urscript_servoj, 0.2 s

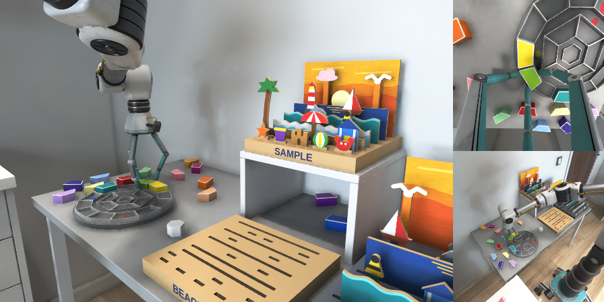R joints 69 -19 -101 51 76 -74 -80, 540 254 37, 0 0 -100, -90 44 0, 42, tips 0 -26 199, 27 16 200, -22 11 198. Torso joints 496. Base. Camera 110 -581 346, 65 72 -24, 74 -67 -2
servoj([1.2012, -0.3284, -1.7698, 0.8950, 1.3332, -1.2947, -1.3976])
rq_move(194)
set_thumb([0.000, -0.026, 0.199])
set_index([0.027, 0.016, 0.200])
set_middle([-0.022, 0.011, 0.198])
set_torso([0.496])
set_base([0.000, 0.000, 0.0000])

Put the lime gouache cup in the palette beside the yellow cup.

servoj([1.2503, -0.2859, -1.7620, 1.0065, 1.3301, -1.3355, -1.3348])
rq_move(180)
set_thumb([0.000, -0.033, 0.200])
set_index([0.032, 0.019, 0.200])
set_middle([-0.029, 0.016, 0.199])
set_base([0.000, 0.000, 0.0001])
